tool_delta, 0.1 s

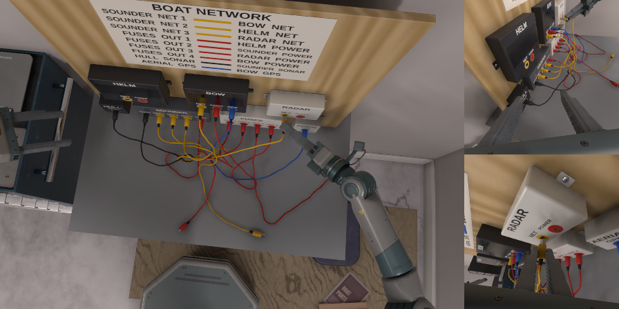R 159 1057 304, -64 33 69, 41 91 -6, 16. L -460 1006 288, 76 58 28, 35 0 -94, 74. Base. Camera 1271, 0 98 21, 100 0 0

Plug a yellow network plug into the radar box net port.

R501499500501500500484 L500500500
